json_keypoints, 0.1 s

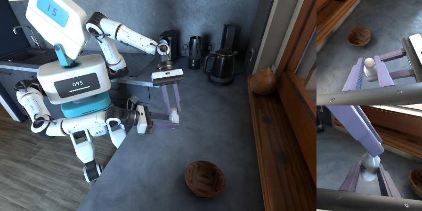R 540 342 122, 23 91 -34, 97 -25 0, 41. L 541 339 190, 68 -17 -71, -25 -97 0, 29. Camera 1010 74 613, -74 31 -59, 43 90 -6
{"right": {"points": [511.9, 232.9, 163.0, 510.5, 349.8, 122.0, 569.6, 334.6, 122.2]}, "left": {"points": [458.8, 360.2, 275.0, 534.9, 315.4, 190.0, 547.1, 363.1, 190.1]}}

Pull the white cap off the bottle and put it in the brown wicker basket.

{"right": {"points": [511.9, 232.9, 163.3, 515.1, 348.5, 122.3, 564.7, 335.9, 122.5]}, "left": {"points": [457.5, 359.9, 276.9, 534.7, 319.9, 192.0, 544.6, 358.0, 192.1]}}
